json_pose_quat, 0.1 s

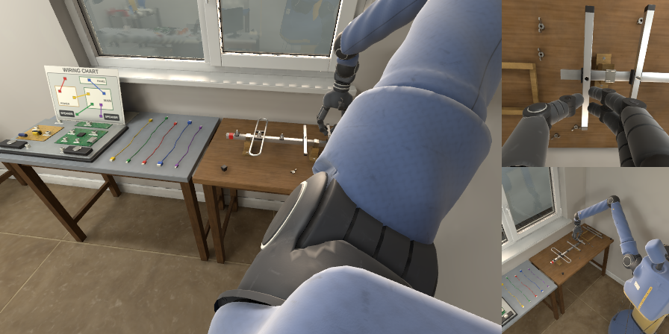R 189 -1026 120, 2 2 -100, 96 28 3, 6, tips 0 -14 176, 15 14 178, -15 14 177. Base. Head -63 40. Camera 90 -86 653, 35 -68 -65, -89 -45 0
{"arm": {"position": [0.189, -1.026, 0.120], "rotation": [0.004, 0.598, 0.801, 0.015], "gripper": 0.006, "thumb": [0.000, -0.014, 0.176], "index": [0.015, 0.014, 0.178], "middle": [-0.015, 0.014, 0.177]}, "base": [0.000, 0.000, 0.000], "head": [-1.099, 0.694]}

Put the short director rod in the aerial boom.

{"arm": {"position": [0.188, -1.025, 0.118], "gripper": 0.000, "thumb": [0.000, 0.010, 0.163], "index": [0.015, -0.008, 0.168], "middle": [-0.015, -0.006, 0.167]}}
